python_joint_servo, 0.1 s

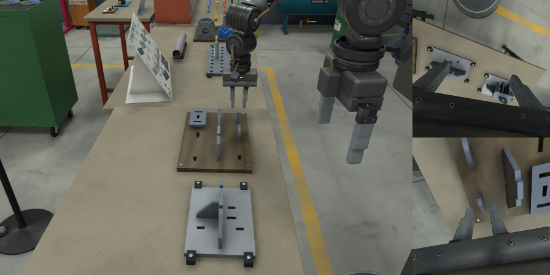R joints 102 57 -125 101 -65 2 -129, 475 -447 930, 0 0 -100, 99 -14 0, 28. L joints 143 15 -128 123 -45 32 -167, 422 141 1172, 0 0 -100, 0 100 0, 110. Torso joints 796. Camera 684 610 1482, -8 -84 -54, -100 9 0
right.servo_j([1.785, 0.993, -2.176, 1.770, -1.134, 0.037, -2.256])
right.gripper.move(0.028)
left.servo_j([2.499, 0.268, -2.243, 2.147, -0.791, 0.565, -2.915])
left.gripper.move(0.110)
torso.move(0.796)

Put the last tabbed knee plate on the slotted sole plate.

right.servo_j([1.777, 0.991, -2.177, 1.766, -1.127, 0.032, -2.257])
